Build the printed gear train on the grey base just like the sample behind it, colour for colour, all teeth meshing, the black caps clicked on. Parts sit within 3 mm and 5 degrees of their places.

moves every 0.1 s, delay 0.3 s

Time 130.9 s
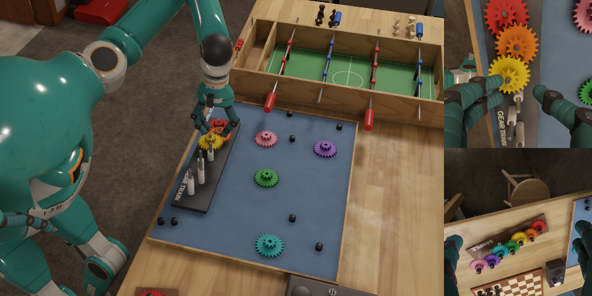C544 R416675361526596511538480590126t500425646i512574647m488574647e337646326 L499710481497600498594502467034t500526646i512475647m488475647e480649554

L537517475500489499500e528522471
L536520476501489499500e524520472
L534521477501490498500e520517473
L525518483500492499500e514514481
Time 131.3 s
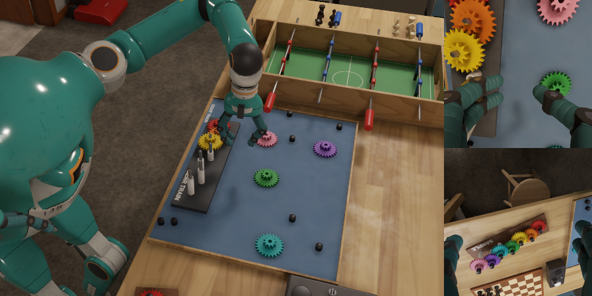C544 R416676361526596511538480590126t500425646i512574647m488574647e337646326 L513712471497600499598502481034t500526646i512475647m488475647e492658545

L517514489500495499500
L510510494500497499500
L505506496
L502503498500499499500
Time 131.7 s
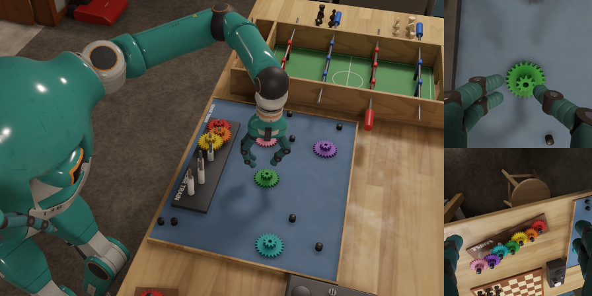C544 R416676361526596511538480590126t500425646i512574647m488574647e337646326 L527721461498600500600502496034t500526646i512475647m488475647e501667532

L501501500
hold
hold
L500506500
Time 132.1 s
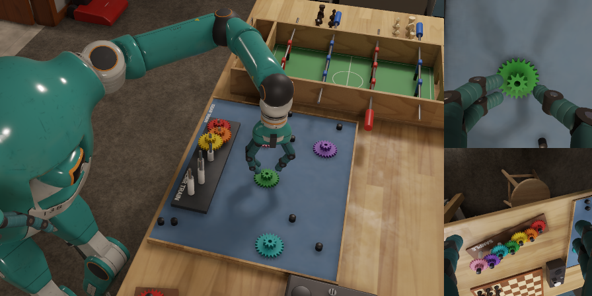C544 R416676361526596511538480590126t500425646i512574647m488574647e337646326 L528723460499600500600501497034t500526646i512475647m488475647e502668530

L500512499
L499512499
L500509500
L500507500
L500504500
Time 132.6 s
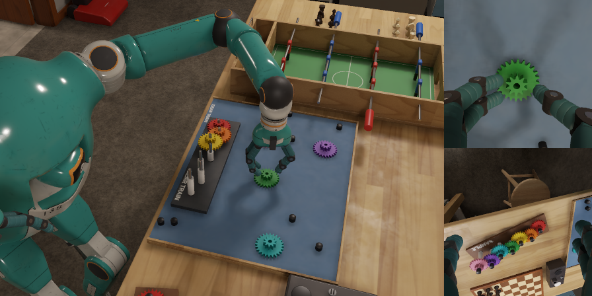C544 R416676361526596511538480590126t500425646i512574647m488574647e337646326 L528725460499600500600501497034t500526646i512475647m488475647e502669530

L500502500
hold
Lt500495500i500505500m500505500
hold
